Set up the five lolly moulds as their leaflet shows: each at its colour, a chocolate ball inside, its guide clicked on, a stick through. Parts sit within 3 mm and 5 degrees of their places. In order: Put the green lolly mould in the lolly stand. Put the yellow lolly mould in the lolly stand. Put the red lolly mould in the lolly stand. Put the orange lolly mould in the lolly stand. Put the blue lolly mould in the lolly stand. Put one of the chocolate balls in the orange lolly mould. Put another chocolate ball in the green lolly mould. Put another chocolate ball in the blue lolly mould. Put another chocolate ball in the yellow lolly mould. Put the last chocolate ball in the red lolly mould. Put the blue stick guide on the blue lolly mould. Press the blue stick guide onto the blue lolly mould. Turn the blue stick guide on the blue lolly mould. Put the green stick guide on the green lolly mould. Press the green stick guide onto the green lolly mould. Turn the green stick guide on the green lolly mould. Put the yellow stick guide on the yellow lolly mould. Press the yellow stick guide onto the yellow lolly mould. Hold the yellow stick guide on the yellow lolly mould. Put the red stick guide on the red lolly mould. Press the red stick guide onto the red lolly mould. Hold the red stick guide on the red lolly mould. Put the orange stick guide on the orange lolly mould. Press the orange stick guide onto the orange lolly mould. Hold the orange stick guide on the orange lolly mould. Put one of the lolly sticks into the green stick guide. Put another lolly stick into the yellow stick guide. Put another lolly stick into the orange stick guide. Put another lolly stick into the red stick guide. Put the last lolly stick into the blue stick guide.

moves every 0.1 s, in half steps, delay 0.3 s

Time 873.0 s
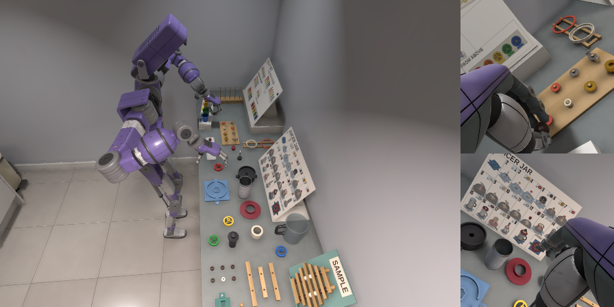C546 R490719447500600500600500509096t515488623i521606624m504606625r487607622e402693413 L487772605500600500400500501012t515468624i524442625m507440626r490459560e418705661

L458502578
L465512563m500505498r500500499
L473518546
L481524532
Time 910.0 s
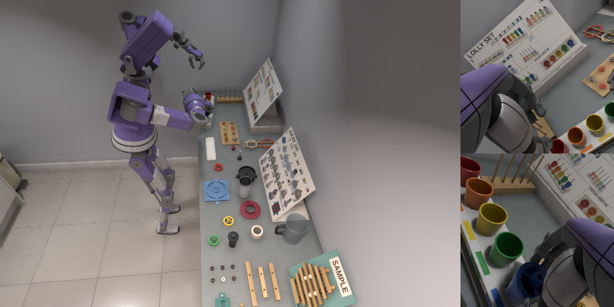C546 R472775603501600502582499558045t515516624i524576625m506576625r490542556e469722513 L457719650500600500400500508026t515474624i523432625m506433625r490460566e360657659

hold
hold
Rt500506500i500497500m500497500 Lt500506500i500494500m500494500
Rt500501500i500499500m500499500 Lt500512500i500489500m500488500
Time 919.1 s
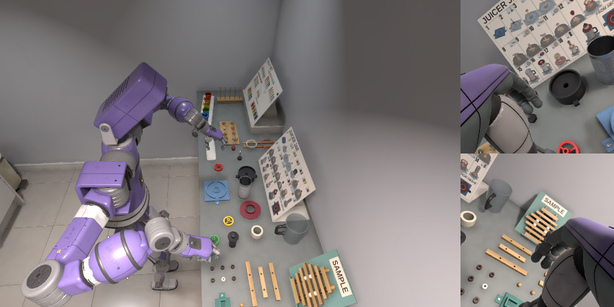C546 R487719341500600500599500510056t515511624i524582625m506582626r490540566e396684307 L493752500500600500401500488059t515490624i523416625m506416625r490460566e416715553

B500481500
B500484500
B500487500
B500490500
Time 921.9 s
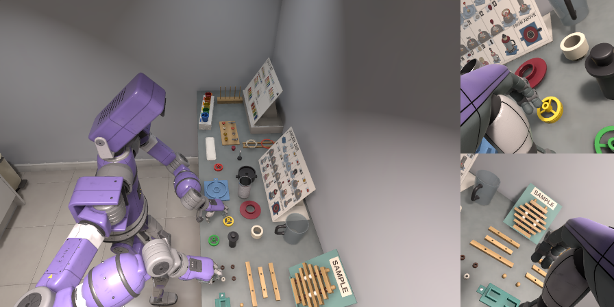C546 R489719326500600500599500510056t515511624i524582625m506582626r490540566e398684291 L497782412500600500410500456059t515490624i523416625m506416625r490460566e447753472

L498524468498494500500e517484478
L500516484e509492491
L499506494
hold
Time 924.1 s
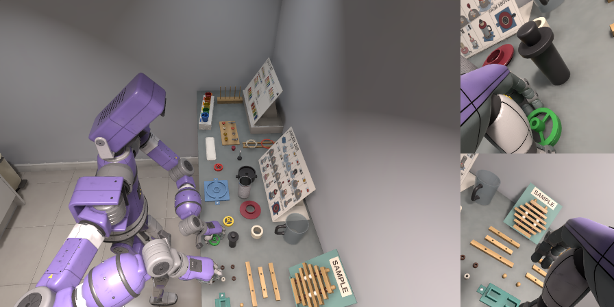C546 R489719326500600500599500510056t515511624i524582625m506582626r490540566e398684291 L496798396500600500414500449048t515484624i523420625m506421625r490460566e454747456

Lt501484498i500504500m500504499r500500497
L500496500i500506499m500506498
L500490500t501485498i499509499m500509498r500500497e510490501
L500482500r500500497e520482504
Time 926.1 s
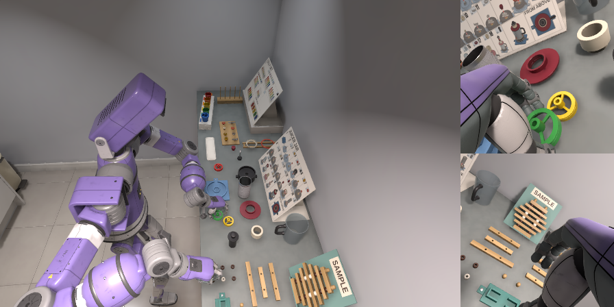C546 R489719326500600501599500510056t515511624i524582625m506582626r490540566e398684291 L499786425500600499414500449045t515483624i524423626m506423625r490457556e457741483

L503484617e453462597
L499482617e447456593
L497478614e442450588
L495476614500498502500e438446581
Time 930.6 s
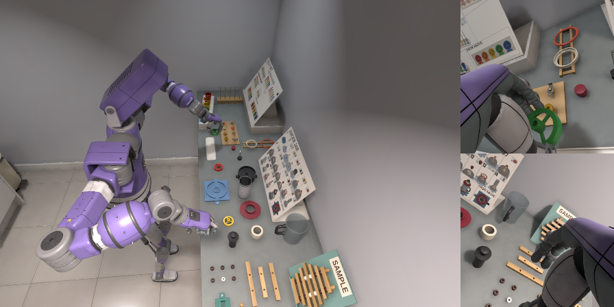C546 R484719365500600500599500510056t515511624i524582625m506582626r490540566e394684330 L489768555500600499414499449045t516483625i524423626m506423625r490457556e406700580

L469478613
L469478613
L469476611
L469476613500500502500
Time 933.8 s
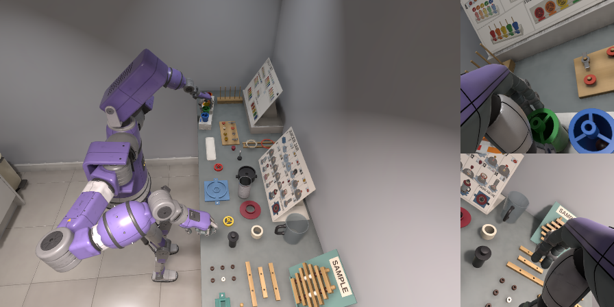C546 R484719365500600500599500510056t515511624i524582625m506582626r490540566e394684330 L472776618500600500414500449045t515483624i523423626m506423625r490457556e393689581

Lt500501500i500497500m500497500
Lt500502500i500497500m500497500
Lt500504500i500497500m500496500r500501504
Lm500498500r500502506
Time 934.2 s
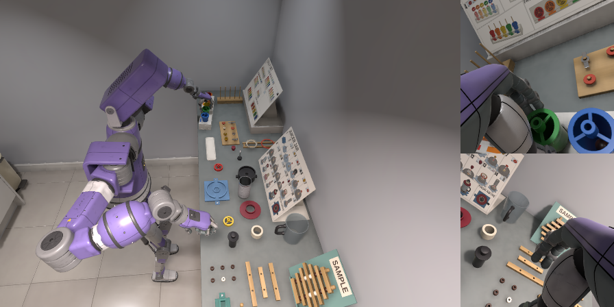C546 R484719365500600500599500510056t515511624i524582625m506582626r490540566e394684330 L472776618500600500414500449049t515485624i524421625m506421625r490457556e393689581

Lr500502507
Lr500501505
L502486500r500500504
L502464502
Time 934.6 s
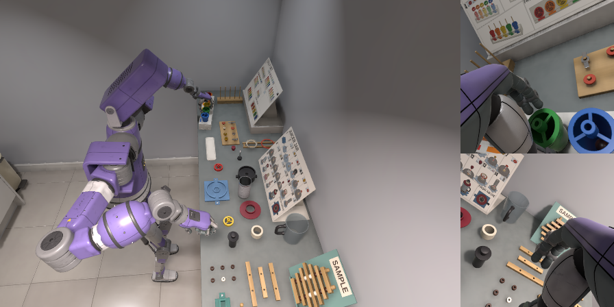C546 R484719365500600500599500510056t515511624i524582625m506582626r490540566e394684330 L472776618500600500414500449056t515489624i524418625m506418625r490459561e393689581

L502458502
L500474500
hold
hold
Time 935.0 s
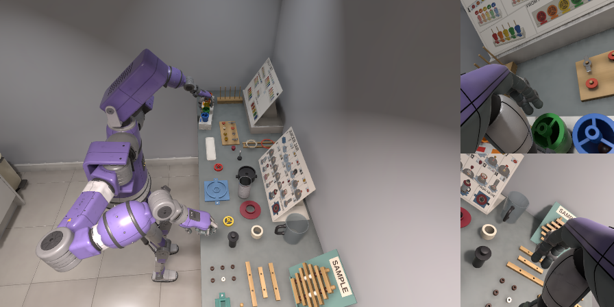C546 R484719365500600500599500510056t515511624i524582625m506582626r490540566e394684330 L473771618500600500414500449056t515489624i524417625m506418625r490459566e392687581

hold
L473500491e482490498
L450500482
L453502485
L471506491
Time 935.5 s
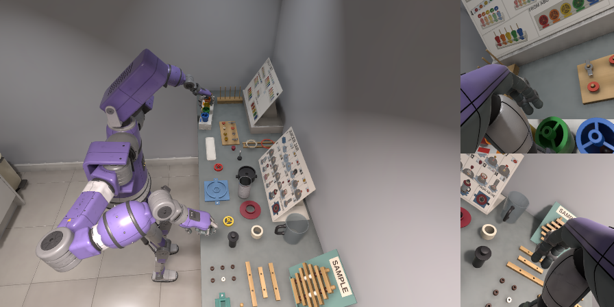C546 R484719365500600500599500510056t515511624i524582625m506582626r490540566e394684330 L473769618500600500414500449056t515489624i524417625m506418625r490459566e391686581

L491514495
L496518498
L500522500
L496530500
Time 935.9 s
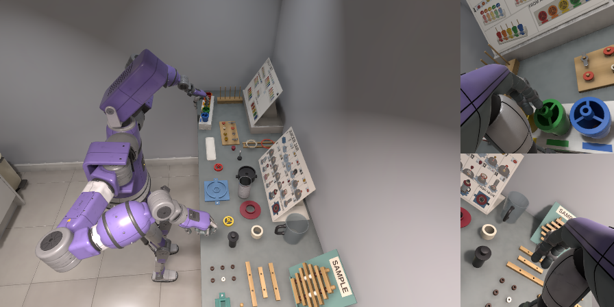C546 R484719365500600500599500510056t515511624i524582625m506582626r490540566e394684330 L465770616500600500414500449056t515489624i524417625m506418625r490459566e385682580

L496536498
L494540497
L494538497i500500501
L494536497
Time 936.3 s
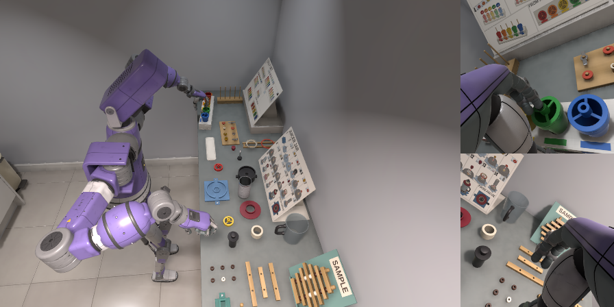C546 R484719365500600501599500510056t515511624i524582625m506582626r490540566e394684330 L465771616502600501414502449056t515489624i524417625m506418625r490459566e386682580

L494522495
L496506498
L498494498
L504488500i500499501
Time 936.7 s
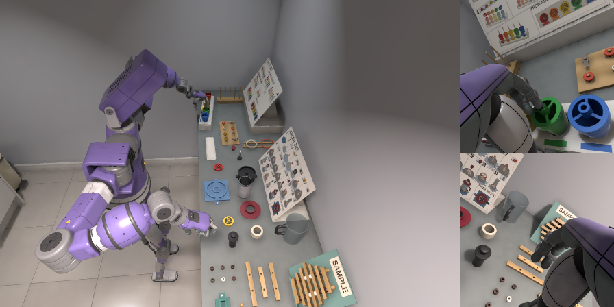C546 R484719365500600501599500510056t515511624i524582625m506582626r490540566e394684330 L465772616505600501414505449056t515489624i524418624m506418625r490459566e386682580

L527488507
L549492512500502502500
L543500509500516502500i500500499
L521504506500530502500
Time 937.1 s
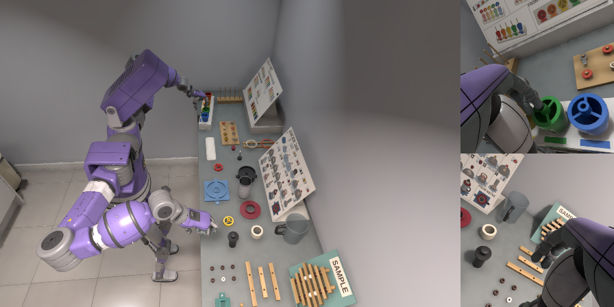C546 R484719365500600500599500510056t515511624i524582625m506582626r490540566e394685330 L464771616501600500414501449056t515489624i524417626m506418625r490459566e385681580

L506504505500538500500
L502506502500540500500
L504506502500542500500
L506506501500540500500
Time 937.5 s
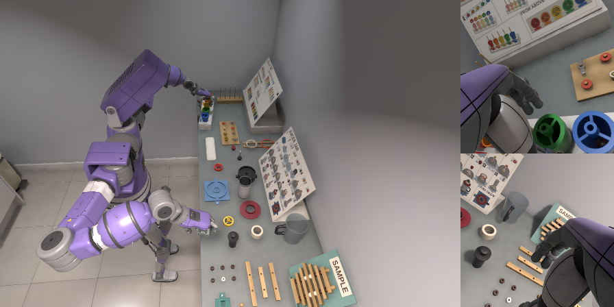C546 R485719365500600500599500510056t515511624i524582625m506582626r490540566e394685330 L472770617499600500409499459056t515489624i524417625m506418625r490459566e390686581

L506504501502540498500
L504508500500538498500
L502518502500524500500
L500530500
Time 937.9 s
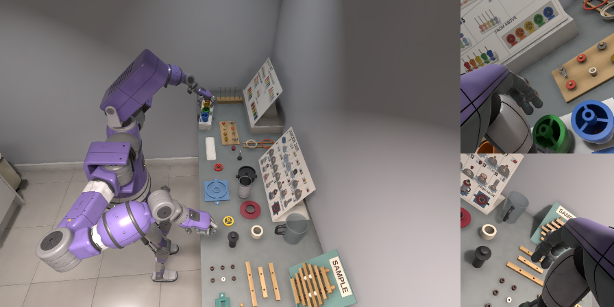C546 R484719365500600500599500510056t515511624i524582625m506582626r490540566e394685330 L473771618500600499401499485057t515489624i524417625m506418625r490459566e393690581

L500530500
L500520500
hold
hold
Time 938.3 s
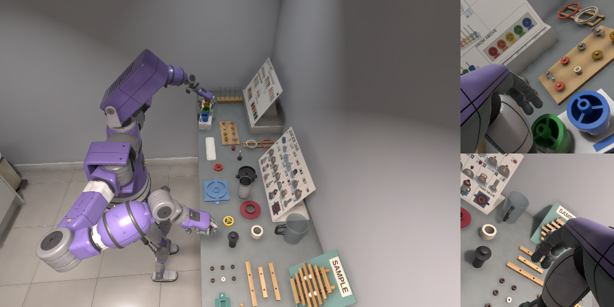C546 R484719365500600500599500510056t515511624i524582625m506582626r490540566e394685330 L473774618500600500400500503057t515489624i524417625m506418625r490459566e397694581

L498500500500502500500
hold
hold
Lt500497500i500503500m500503500
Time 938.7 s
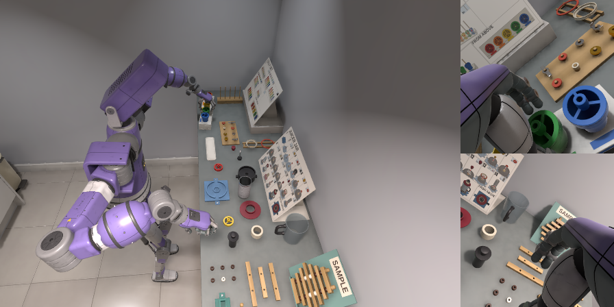C546 R484719365500600500599500510056t515511624i524582625m506582626r490540566e394685330 L473777618500600500400500503057t515489624i524417625m506418625r490459566e398695581

Lt500495500i500506500m500505500
Lt500495500m500505500
Lt500496500i500505500m500505500
Lt500501500i500505500m500502500
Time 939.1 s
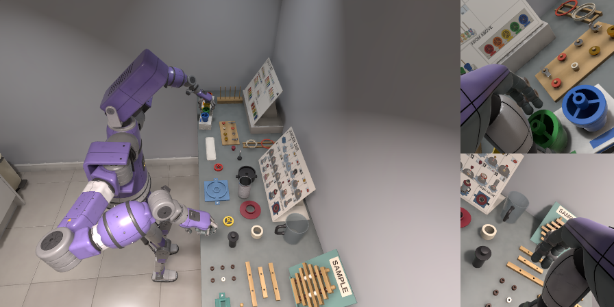C546 R484719365500600500599500510056t515511624i524582625m506582626r490540566e394684330 L473777618500600500400500504055t515489624i524418625m506418625r490459566e398695581

Lt500499500i500499500
Lt500494499i499500500m500502499
Lt500489499i500502500m500503499r500500497
Lt501488499i500505500m500505499
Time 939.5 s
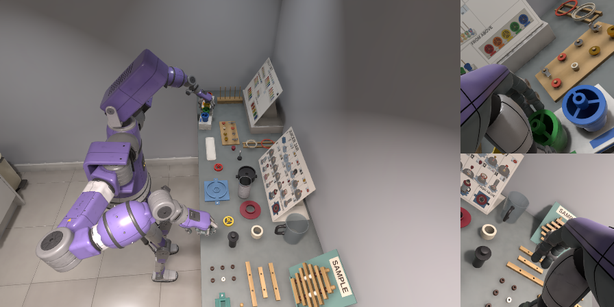C546 R484719365500600500599500510056t515511624i524582625m506582626r490540566e394684330 L473777618500600500400500504047t515486625i524424625m506423625r490459566e398695581

L500494500r500500497
L500486500500496500500t500489499i499507499m500508499r500500497
L502484500500484500500
L500488500500470500500r500499497
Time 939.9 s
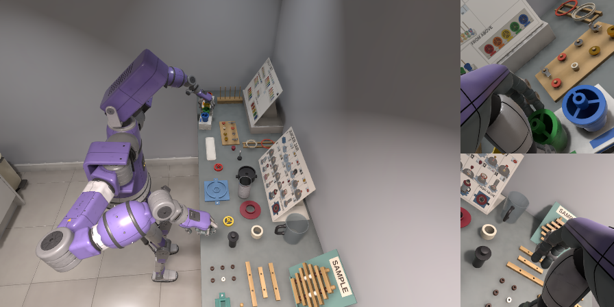C546 R484719365500600500599500510056t515511624i524582625m506582626r490540566e394684330 L473777618500600500400500504045t515484624i524423625m506423625r490459563e398695581

L500492500500462500500t501488498m500506498r500499497
L500492500500460500500
L500492500500460500500r500499497
L500492500500460500500
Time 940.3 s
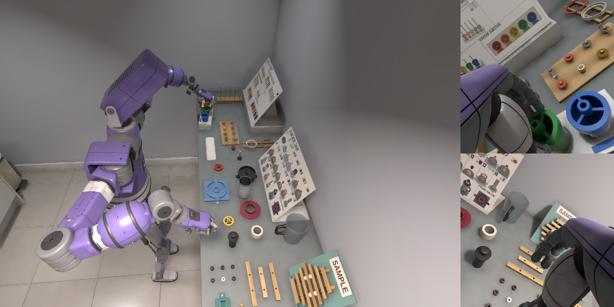C546 R484719365500600500599500510056t515511624i524582625m506582626r490540566e394684330 L473774618500600500400500493045t515484625i524424625m506424626r490459560e396692581

L500492500500460500500
L500492500500462500500
L500494502500476500500
L500498502500490500500
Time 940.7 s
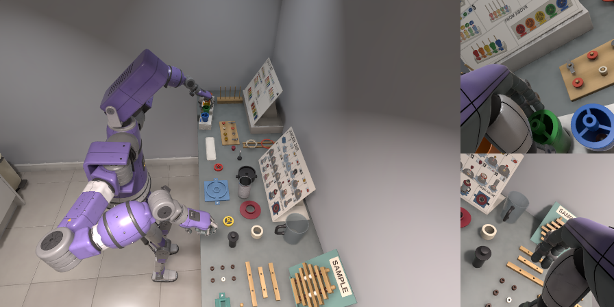C546 R484719365500600500599500510056t515511624i524582625m506582626r490540566e394684330 L473773618500600500406500466045t515484624i524424625m506424625r490458556e392689581

L500500500
hold
hold
hold
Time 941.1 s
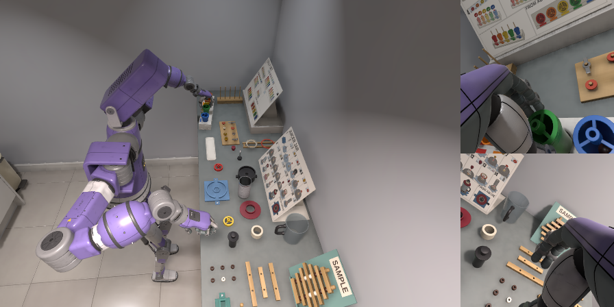C546 R484719365500600500599500510056t515511624i524582625m506582626r490540566e394684330 L473772618500600500413500450045t515484624i524424625m506424625r490457556e392688581

L498502502504494498500
L496506502507492495500
L496512500
L498516498500498498500
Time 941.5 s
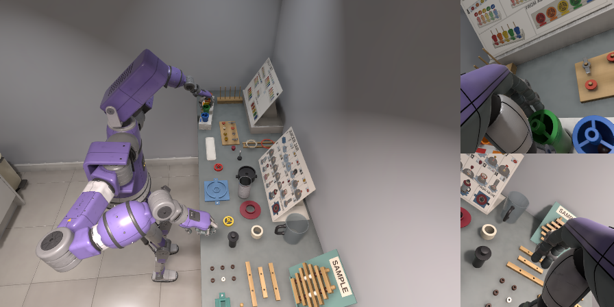C546 R484719365500600500599500510056t515511624i524582625m506582626r490540566e394684330 L473772618500600500413500450045t515484624i524424625m506424625r490457556e392688581

L500518500
L502516500
L502512500
L500508500
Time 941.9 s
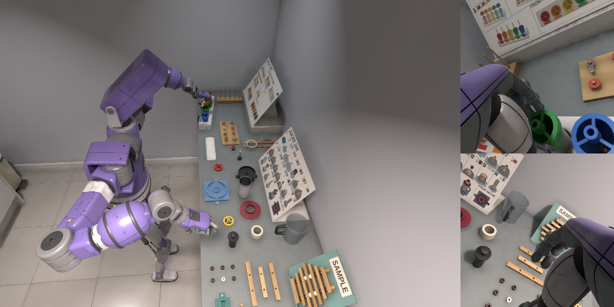C546 R484719365500600500599500510056t515511624i524582625m506582626r490540566e394684330 L472774618502600503415503447045t515484624i524424625m506424625r490457556e391687581

hold
hold
hold
L500500500t500489499i500505500m500505499r500499500
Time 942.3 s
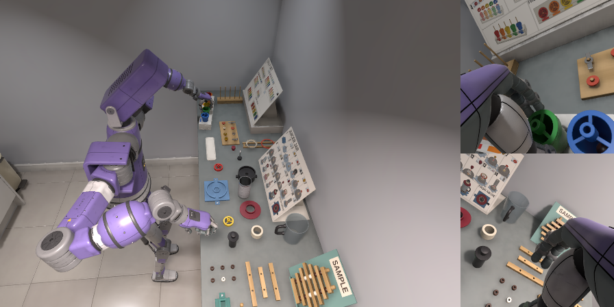C546 R484719365500600500599500510056t515511624i524582625m506582626r490540566e394684330 L473776618502600502415503447045t515484624i524424625m506424625r490457556e392689581

Lt500496500i500502500m500502500r500499500
Lt500501500i500499500m500499500r500501500
Lt500501500r500501500
Lt500501500i500498500m500498500
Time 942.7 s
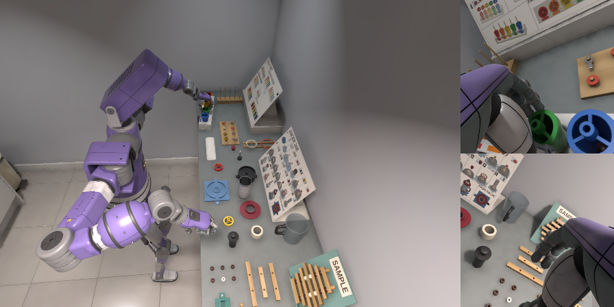C546 R484719365500600500599500510056t515511624i524582625m506582626r490540566e394684330 L473777618502600502415503447045t515484624i524424625m506424625r490457556e392689581

Lt500502500i500498500m500498500
Lt500504500i500495500m500496500
Lt500504500i500495500m500495500r500501505
Li500496500
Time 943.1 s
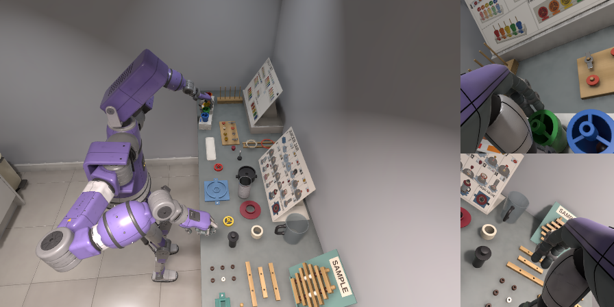C546 R484719365500600500599500510056t515511624i524582625m506582626r490540566e394684330 L473777618502600502415503447049t515486625i524423626m506422625r490458556e392689581

Lr500501505
Lr500501505
Lr500501505
L500498500
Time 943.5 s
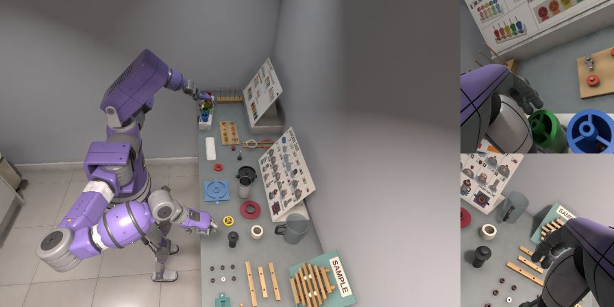C546 R484719365500600500599500510056t515511624i524582625m506582626r490540566e394684330 L473777618502600502415503447058t515490625i524417626m506417625r490459560e392689581

L500480500
L500456498
L505448472500502500500
L513454437500506500500
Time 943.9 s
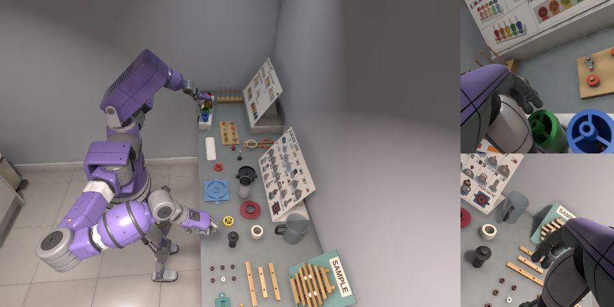C546 R484719365500600500599500510056t515511624i524582625m506582626r490540566e394684330 L473776618502600502415503447059t515491625i524417626m506416625r490460566e392689581

L519472406500510500500
L523490390500510500500
L523506384498510502500
L523512384498510502500
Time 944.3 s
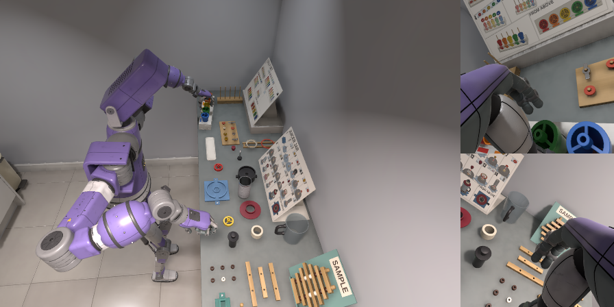C546 R484719365500600500599500510056t515511624i524582625m506582626r490540566e394684330 L474768612502600503415503448059t515491625i524417626m506416625r490460566e389684580

L524514382498510500500
L525514384500510500500
L523514384500510500500
L523514384498510502500
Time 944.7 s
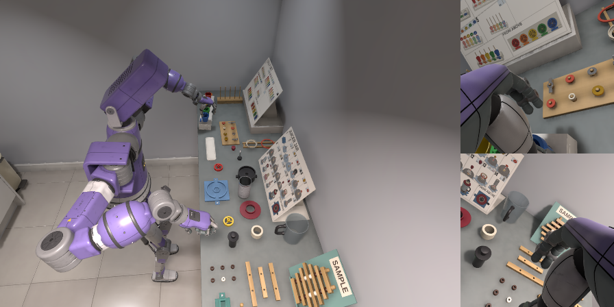C546 R484719365500600500599500510056t515511624i524582625m506582626r490540566e394684330 L478767590502600502411502454059t515491625i524417626m506416625r490460566e389684580

L523514386498508502500
L525514386500508502500
L525514384500510500500e563552493
L525512384500510500500
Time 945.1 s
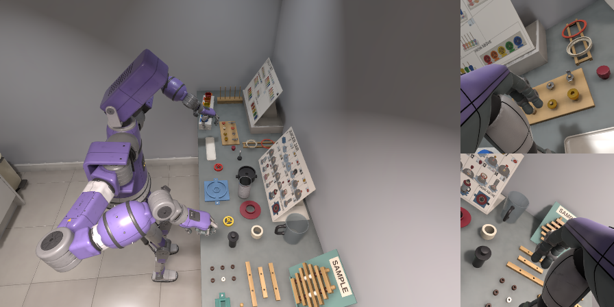C546 R484719365500600500599500510056t515511624i524582625m506582626r490540566e394684330 L482770566502600502408502460059t515491625i524417626m506416625r490460566e395691581

L525510384500510500500
L523512386498510502500
L524510382498510500500
L525510384500508500500
